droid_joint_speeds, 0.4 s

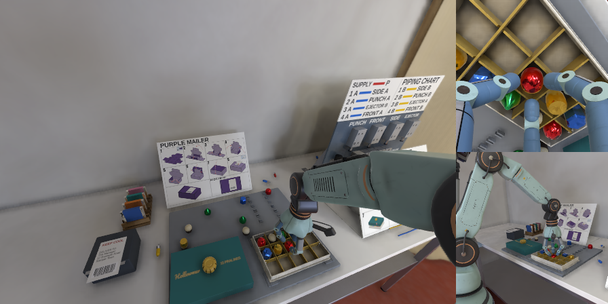R joints 0 8 115 0 47 -122, 391 -2 913, -1 -1 -100, -53 85 0, 29, tips 0 -23 146, 20 11 146, -19 10 147. Torso joints 187. Base. Camera 68 210 1460, 86 0 -51, 0 -100 0

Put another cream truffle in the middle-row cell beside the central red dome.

[-0.03, -0.01, -0.03, -0.01, 0.05, 0.05, 0.72, 0.000, -0.019, 0.000, 0.017, 0.010, 0.000, -0.014, 0.011, 0.000, 0.000, 0.000, 0.000, 0.000]
